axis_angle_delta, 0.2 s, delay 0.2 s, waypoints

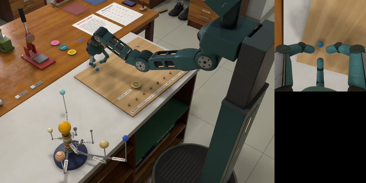R 702 95 61, 0 0 -100, -99 16 0, 33, tips 0 -25 137, 21 12 137, -21 12 137. Base. Camera -353 1035 1167, 45 -57 -69, -77 -64 2

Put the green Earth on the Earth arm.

position: 0.0 0.0 -1.7; rotation: -0.22 -0.96 -0.19 0.1; gripper: 3.3; thumb: 0.0 0.0 0.0; index: 0.0 0.1 0.0; middle: 0.0 0.0 0.0
